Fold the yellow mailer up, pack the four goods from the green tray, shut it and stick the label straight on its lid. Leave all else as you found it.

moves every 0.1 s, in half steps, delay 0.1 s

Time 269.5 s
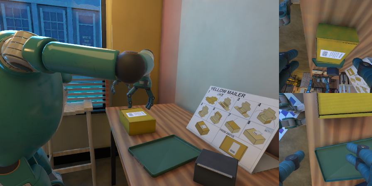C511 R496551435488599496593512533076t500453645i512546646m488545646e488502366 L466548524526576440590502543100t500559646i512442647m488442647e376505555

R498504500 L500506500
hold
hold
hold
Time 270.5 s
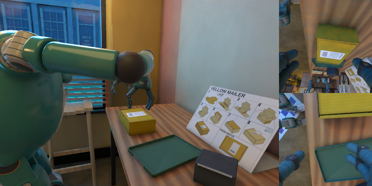C511 R495551435488599495593513533076t500453645i512546646m488545646e488502366 L466549524526576440590502543100t500559646i512442647m488442647e376505555

hold
hold
hold
hold
hold
hold
L500500500
done
